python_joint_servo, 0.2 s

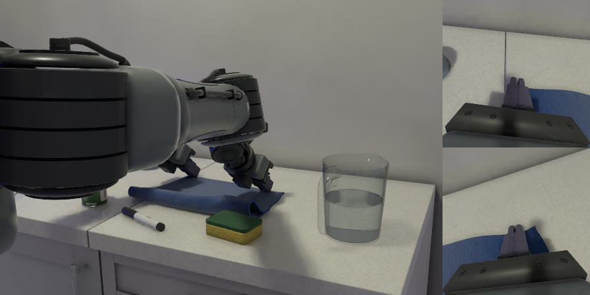R joints 84 2 -104 36 -40 -27 -51, 823 -104 21, 75 -13 -65, -17 -99 0, 3. L joints 86 1 -128 26 -22 5 -51, 860 117 21, 75 -14 -65, -18 -98 0, 4. Torso joints 352. Base. Camera -253 -539 398, 86 44 -24, 45 -89 -2
right.servo_j([1.458, 0.029, -1.808, 0.623, -0.696, -0.476, -0.897])
right.gripper.move(0.003)
left.servo_j([1.500, 0.010, -2.240, 0.456, -0.386, 0.082, -0.895])
left.gripper.move(0.004)
torso.move(0.352)
base.move(0.000, 0.000, 0.000)

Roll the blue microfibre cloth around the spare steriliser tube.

right.servo_j([1.457, 0.031, -1.806, 0.627, -0.700, -0.474, -0.896])
right.gripper.move(0.002)
left.servo_j([1.506, 0.015, -2.242, 0.477, -0.396, 0.073, -0.895])
left.gripper.move(0.001)
